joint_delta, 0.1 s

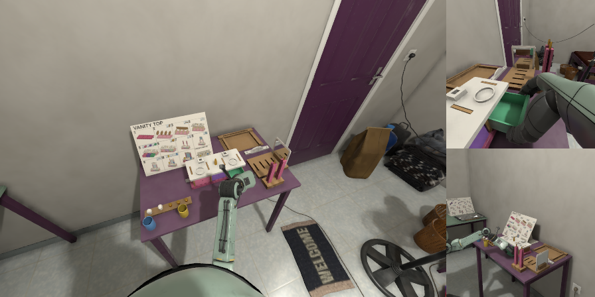R joints 30 5 109 -20 -68 75, 575 -331 64, 59 -3 -81, -5 -100 0, 78, tips 19 8 149, 30 105 150, 8 105 150, -14 52 67. Torso joints 580. Base. Head -23 43. Camera 106 -33 805, 67 -29 -69, -40 -92 0

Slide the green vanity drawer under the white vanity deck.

R490517467492524524485t501520499i499490500m500489499r500500500 E500500
